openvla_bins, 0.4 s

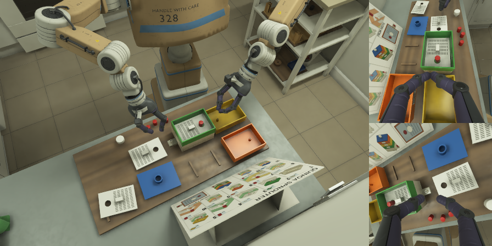R -102 23 957, 32 65 69, -95 20 25, 22, tips 0 -20 146, 0 19 147. L 132 -53 986, -50 71 50, -52 -70 49, 0, tips 0 7 146, 0 -7 146. Base. Camera 988, -1 -49 -87

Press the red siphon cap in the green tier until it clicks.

106 134 122 84 101 109 45 128 128 128 128 128 128 96 149 124 138 146 146 0 128 128 128 128 128 128 128 128 128
